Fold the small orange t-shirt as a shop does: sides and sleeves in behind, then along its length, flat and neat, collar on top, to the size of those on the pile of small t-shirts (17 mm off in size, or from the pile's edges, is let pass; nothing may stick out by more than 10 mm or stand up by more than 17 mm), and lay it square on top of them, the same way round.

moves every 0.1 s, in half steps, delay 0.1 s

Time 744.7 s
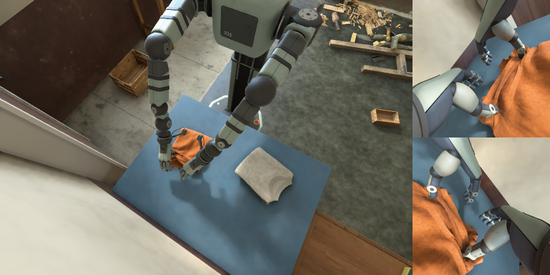C567 R453717310508598481484483403071t513495603i518578605m503578605r489579602e456621389 L473718300480598498579517559062t512498604i518423606m503423606r489422602e540620339

Rt499502501 Lt500503500
Rt499502501
Rt499503501
Rt500503500
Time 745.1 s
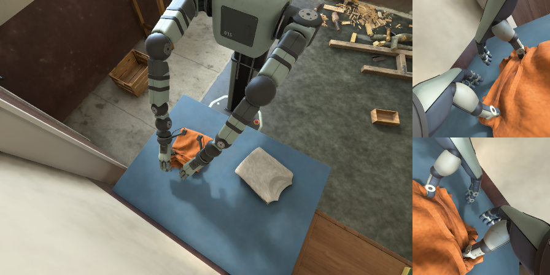C567 R453718310508598482484483403070t512496604i518578605m503579605r489579602e456621389 L473718300480598498579517559066t512501604i518422606m503421606r489421602e540620339

Rt500503500
Rt500503500 Lt501500500
hold
Rt500502500
Rt500502500
Lt500499500
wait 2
R501500504502500499500 L501498502502500499500
R501502504503500497500 L501500502503500497500
R501502504506502498500 L500502500505498496500
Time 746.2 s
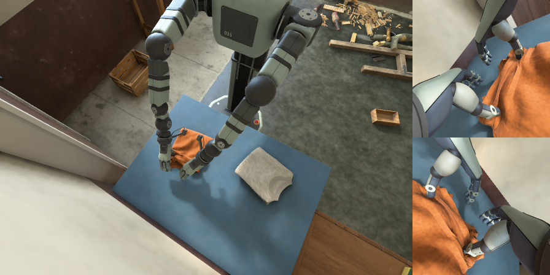C567 R453718310508598482484484403066t513500604i518578605m503579605r489579602e456621389 L473718300481598499579516559066t513500604i518422606m503421606r489421602e540620339

R501504504507502497500 L501506502506498495500
R502504506507500497500t499500501 L500506500506498495500
R502506506505500496500t499499501 L501506502506500495500
R500506503507502497500 L500506500508500494500
